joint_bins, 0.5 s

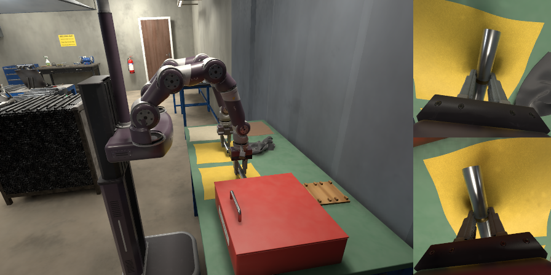R joints -6 42 29 90 0 19 -83, 449 -146 44, 0 0 -100, -100 1 0, 30. L joints -3 44 27 91 0 19 -88, 449 169 38, -1 0 -100, 100 -1 -1, 29. Torso joints 802. Base. Camera 182 -1056 631, 12 91 -40, 99 -14 -4

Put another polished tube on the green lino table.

129 138 130 122 128 123 127 0 128 136 129 122 128 126 128 0 128 128 128 128
